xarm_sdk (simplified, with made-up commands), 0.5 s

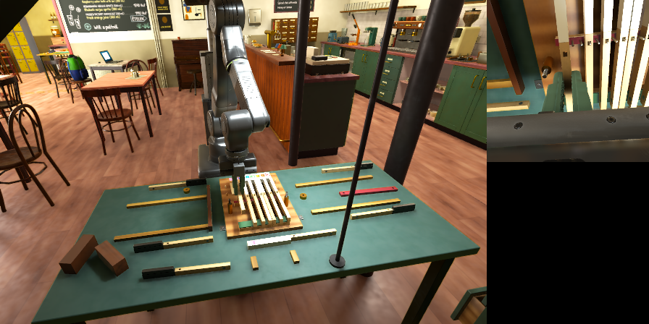R 471 11 847, 4 0 -100, 1 100 0, 9. Base. Camera 1131 -67 1323, -86 12 -49, 16 99 -3
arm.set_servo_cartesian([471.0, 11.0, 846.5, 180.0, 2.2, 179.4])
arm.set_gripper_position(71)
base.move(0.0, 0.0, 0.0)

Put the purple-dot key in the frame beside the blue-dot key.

arm.set_servo_cartesian([472.3, 21.4, 833.3, 180.1, 2.2, 180.0])
arm.set_gripper_position(2)
base.move(0.0, 0.1, 0.0)
